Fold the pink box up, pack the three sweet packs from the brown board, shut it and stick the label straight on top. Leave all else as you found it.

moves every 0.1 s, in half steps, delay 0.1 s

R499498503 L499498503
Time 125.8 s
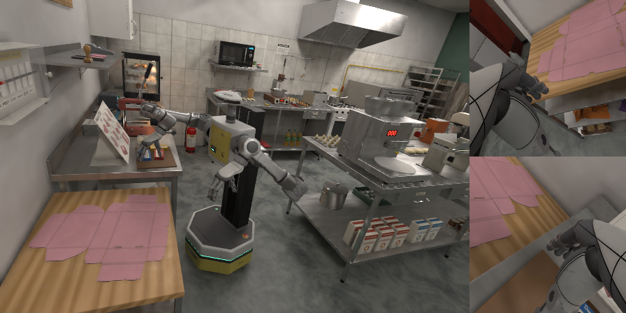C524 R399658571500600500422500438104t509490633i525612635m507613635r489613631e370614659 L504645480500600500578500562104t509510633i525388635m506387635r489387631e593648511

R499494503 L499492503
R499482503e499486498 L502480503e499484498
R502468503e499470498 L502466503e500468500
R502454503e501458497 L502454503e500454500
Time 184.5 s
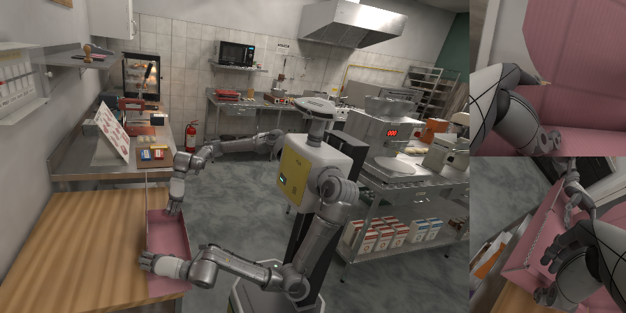C524 R449675486474596500518505402032t515527634i525577635m507574635r489575631e486640589 L445691428441547566580542543043t515472632i525412636m507414635r489420631e580696416

R496484482491532489500t500497500i500501500m500503500r500503500
R497494483495536492500t500499500i499500500m500501500r500501500
R497500483496536493500t500498500i500502500m500502500r500502500
R497500481497536495500i500501500r500501500
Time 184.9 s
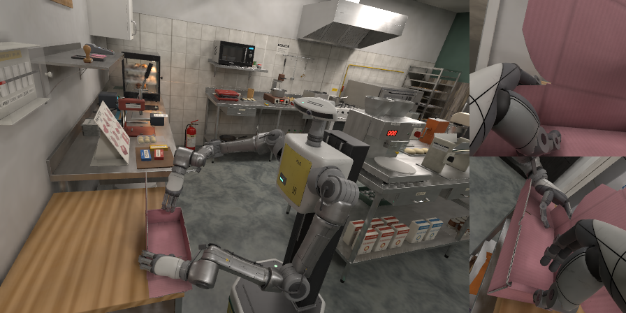C524 R449672482482598499493498400037t514525634i525577635m507577635r489578631e487643587 L445691428441547566580542543043t515472632i525412636m507414635r489420631e580696416

R496502482499538494500t500497500i500502500m500503500r500503500
R497504481497536492500t500499500i500501500m500501500r500501500
R497506481497536492500t500497500i500503500m500503500r500503500
R497504481499536494500t500499500i500501500m500501500r500501500
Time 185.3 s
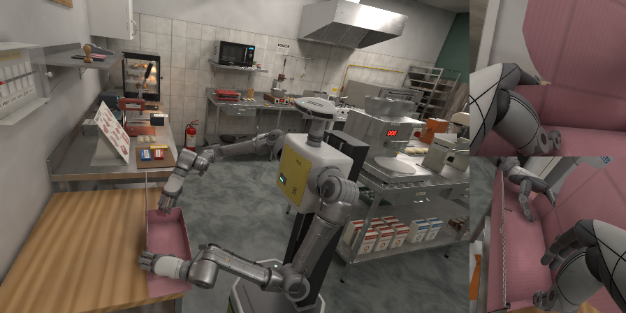C524 R449672479487599501470497405041t514522634i525579635m507580635r489580631e487647583 L445691428441547566580542543043t515472632i525412636m507414635r489420631e580696416

R496504482497536495500t499497500i500503500m500503500r500503500
R496504482497536495500t500499500i500501500m500501500r500501500
R497504481499536494500t499497500i500503500m500503500r500503500
R497504481499536494500t500499500i500501500m499500500r500501500
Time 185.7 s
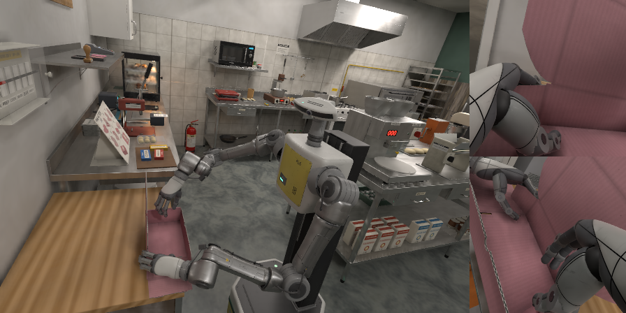C524 R448673476492600501445497417046t514520634i525582635m507582635r488582631e487651577 L445691428441547566580542543043t515472632i525412636m507414635r489420631e580696416

R497506483499538494500t499497500i500503500m500503500r500503500
R496510486497538492500t500499500i500501500m500501500r500501500
R497516483497536495500t499497500i500503500m500503500r500503500
R496526482498536497500t500499500i500501500m500501500r500501500
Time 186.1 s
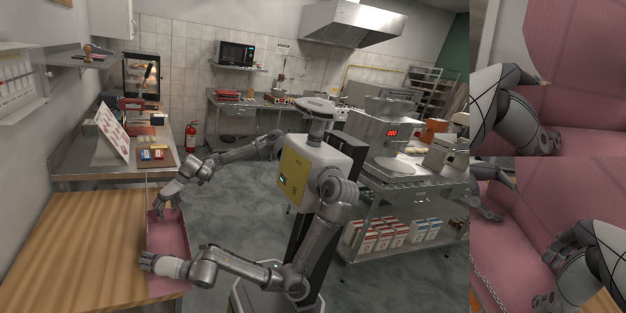C524 R448674472498600501424499436050t513518634i525584635m507584635r488585631e488655569 L445691428441547566580542543043t515472632i525412636m507414635r489420631e580696416

R496548482499536498500t499496500i500503500m500503500r500503500
R496566486500536500500t500499500i500501500m500501500r500501500
R496570490503530501500t499497500i500503500m500503500r500503500
R499562494503522501500
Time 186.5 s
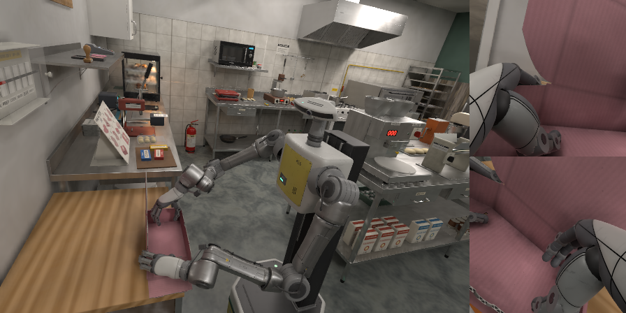C524 R448683469500600499409500459055t513515634i525587635m507587635r488587631e492662561 L445691428441547566580542543043t515472632i525412636m507414635r489420631e580696416

R500550496500512500500
R499538498
R497522499
R500522500
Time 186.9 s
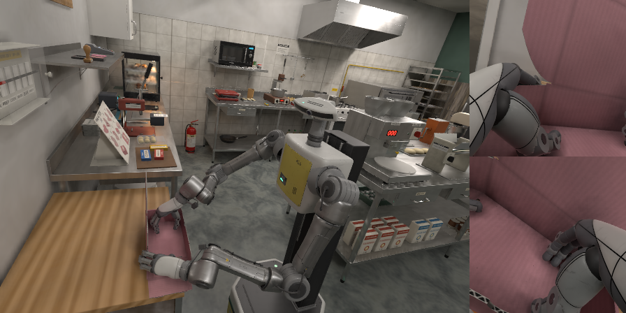C524 R447692468500600499405500469059t512513634i525588635m506588635r488589631e495667558 L445691428441547565580542543043t515472632i525412635m507414635r489420631e580696416

hold
hold
L496512493502504485500r500499500
Rm500502501 L493492485506508472500t497514502r500498500
L496478474508510471500i500501500m500499500r500494500
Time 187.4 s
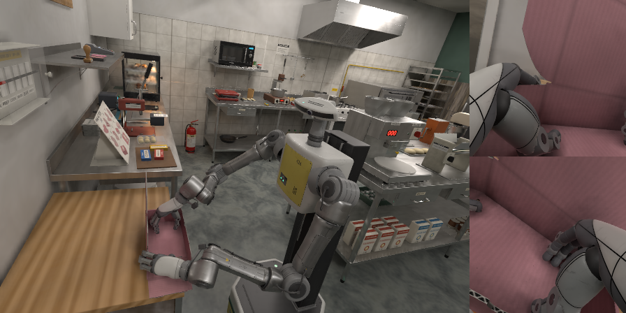C524 R447693468500600499405500468059t512513634i525588635m506588635r488589631e495667558 L445691427444549567582538542043t515472632i525413636m507414635r489420631e579696416

Ri500503501 L502472466509510473500t499504501i500502500m500502500r500498500
Rt501503500m501505501 L503474460507512477500t500497500i500501500m500501500
Rt501504500i501504501 L503482456505512478500t501489499i499505500m500502500r500504500
Rm500505501 L505486452505510478500t500497500i500503500m500502500r500502500
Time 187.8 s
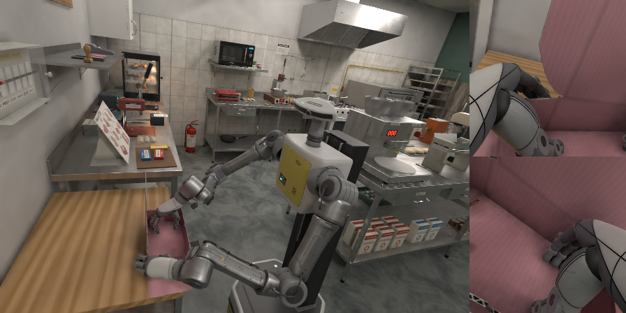C524 R447693468500600499405499468059t512511634i524587635m506587635r488589631e495667558 L445686421459554574591518537051t513483634i525416636m507415635r489416631e572690405

Ri501505500m500504501 L507488455504508481500t501497500i500505500m500505500r500505500
L517492470503504486500t500498501i500505500m500505500r500505500
Rt501504500 L530496491499498491500i500505500m500505500
L544498522493488500500t500497500m500505500
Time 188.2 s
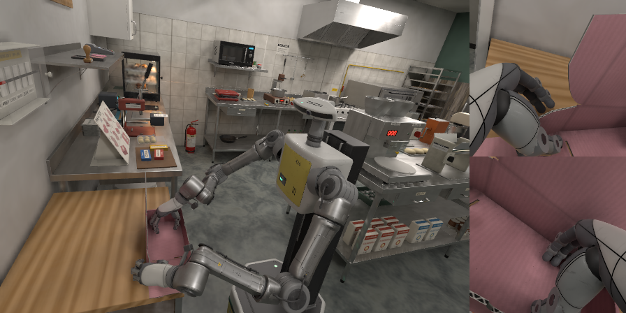C524 R447693468500600499405499468060t512512634i525587635m507588635r488589631e495667558 L448684412471556578594504533041t514477634i525421636m507419635r489421631e570683395

Ri501505501m500504502 L551500548485480510500t500493498i500505499m500502499r500501500
Rt501505501 L541500566479478516500t501489497i499508498m500503499r500505500
L522500573476480518500t500501500i500502499m500501500r500501500
Ri501506500 L501502570475482516500m500501501r500499500
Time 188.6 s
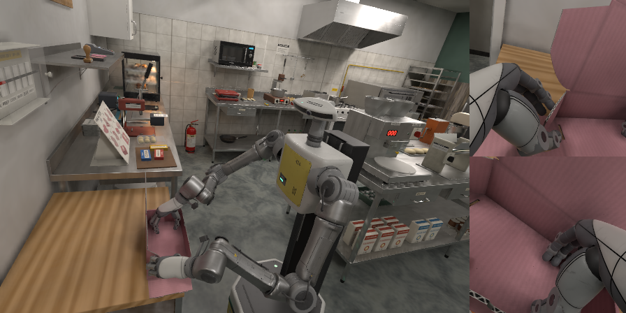C524 R447692468499600499405499468060t512512634i525588636m507589635r488589631e495668558 L457684419459561567589512543029t515469633i525425635m507423634r489425631e581692404

L488504560474482514500i501497501e503526583
Rt501505500 L475504551472482515500e494514565
Ri499499499m500501500 L467506545471482514500e486508556
Rt501510499i499494500m500498500 L456508539471482514500e475502546
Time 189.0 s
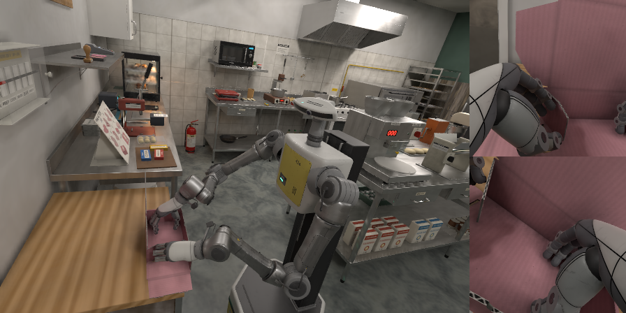C524 R447692468500600500405500468062t512512634i526593636m506588635r488589631e495667558 L455684431444567548580531551033t515474634i525424635m507424635r489424631e582698421

Rt501516498i499490499m500496499 L453506534472484513500e469496534
Rt501517498 L467504523481490507500e478496518
Rt501515499
Rt501511499i500494500m500500501
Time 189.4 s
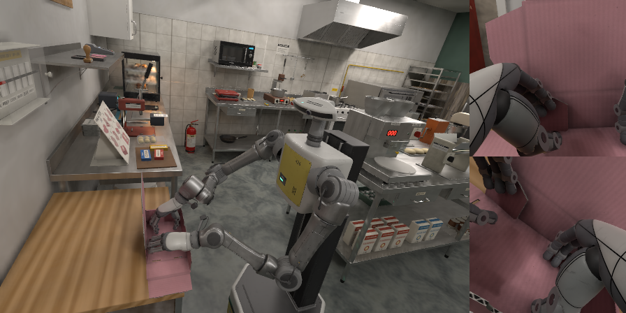C524 R447693468500600500405500468058t512513634i525589635m506586634r488589631e495667558 L446685436434570528571546553033t515474634i525424636m506426635r489424631e577698428

Rt500507500i500495501m500501501 Lm500498500
Rt500505500i500497501m500502501 L501500497502502499500
Rt500503500i500498500 L516496485512508493500m500497501e508492441
Ri500499500m500503500 L534494472522516486500e517484399
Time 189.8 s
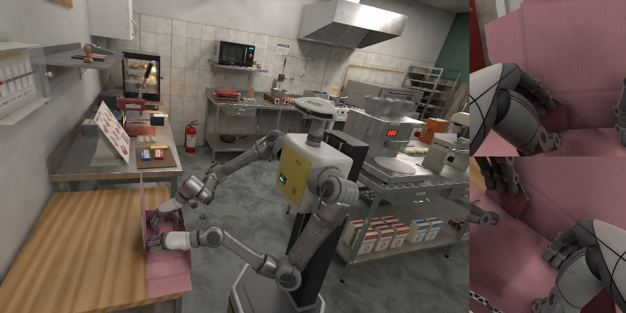C524 R447693468500600499405500468057t513514634i525588635m506585635r488589631e495667558 L446685437435570529572545552033t515474634i525424636m506425635r489424631e577698428

Rt500502500 L545490462527522483500
L546484457527524483500t500499500i500502500m500502500r500501500
Rt500502500 L550472440525526484500t500497499m500502499r500502500
L557460426523528483500t501492499i499505499m500503499
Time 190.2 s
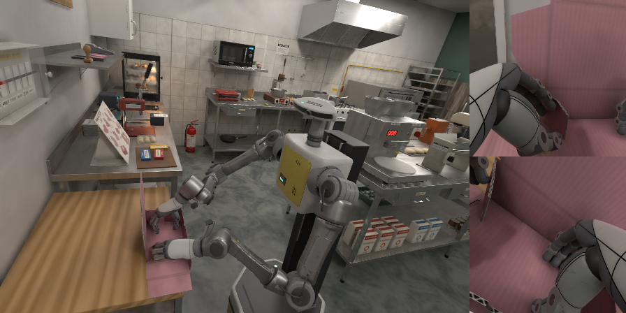C524 R447693468500600499405500468058t512513634i525588635m506586635r488589631e495667558 L456683429449569551584527547033t515474634i525425636m506424636r489424631e582694406

Rt500501500 L571450436520526487500t501487497i499507498m500504498
Ri500500501m500502501 L583450460514524491500t499503501i500499500m500500501
L590466486508520495500t499506502m500499501
Ri500501500 L587486502506514499500
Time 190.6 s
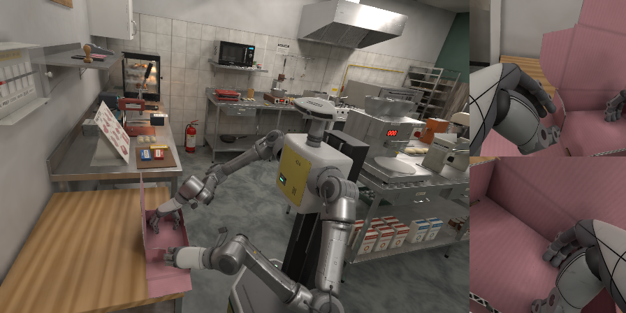C524 R447693468500600499405499468058t512513633i525587635m506587635r488589631e495667558 L472673418464565567593516535024t516468633i525429635m506426635r489426631e593681381

L566514515504508500500
L540538522
L503550519502502492500
L471548511503500486500
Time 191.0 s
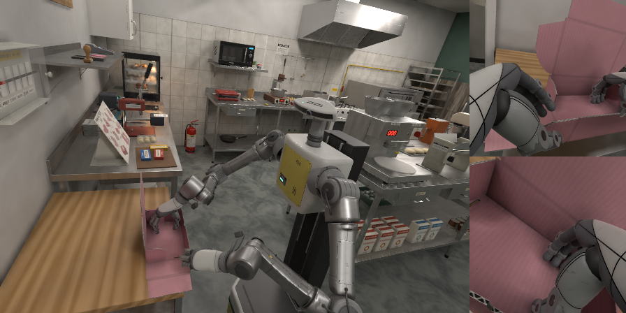C524 R447693468500600499405499468058t512513633i525588635m506587635r488589631e495667558 L485678421468564570594514531030t515473635i525426635m506426636r489426631e606680378

L448534500505500482500
L436518493507500481500
L432502500501500487500
L431494515t500500499
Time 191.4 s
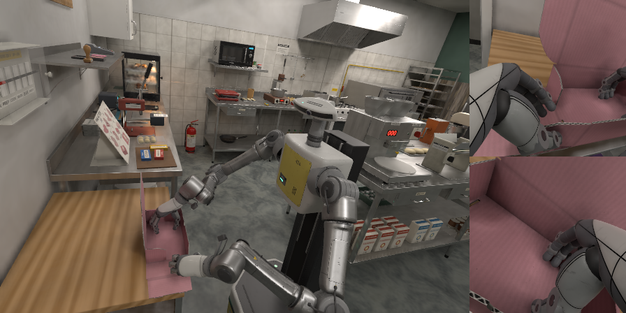C524 R447693468500600500405499468058t512513633i525588635m506587635r488589631e495667558 L473684421476564573595501531031t515473635i525426635m506426636r489426631e596679379

L436492538493500497500
L447494555492502495500t500498499
L467496568492506491500
L487500574490510485500t501497500
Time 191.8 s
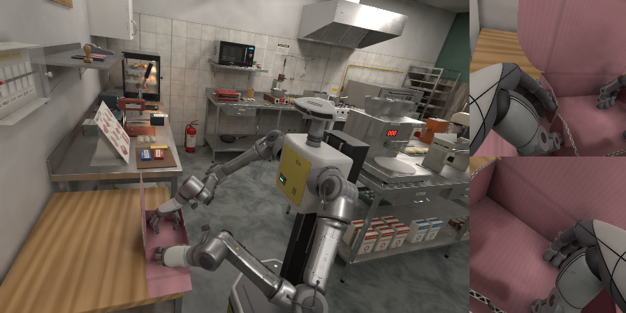C524 R447693468500600500405499468058t512513633i525588635m506587635r488589631e495667558 L461683430480568571596498529032t515474634i525426635m506426636r489426631e580678382

L509504575491510482500
L524506568493508481500
L518504540496506486500
L507502515
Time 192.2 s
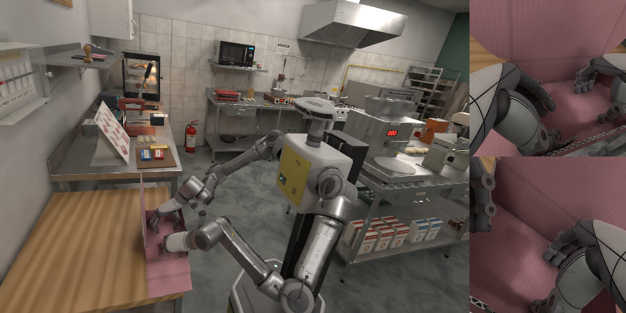C524 R447693468500600499405499468058t512512633i525587635m507587635r488589631e495667558 L464684444494573568597487523026t515468634i525426635m506426636r489426631e571677386

Lt499505500
Lt499506501
L503494501498498501500t499508501i500499500m500499500r500499500
L506460487500490507500t498512501i500496500m500497500r500496500
L513426468503482512500t498510501i500499500m500499500r500499500
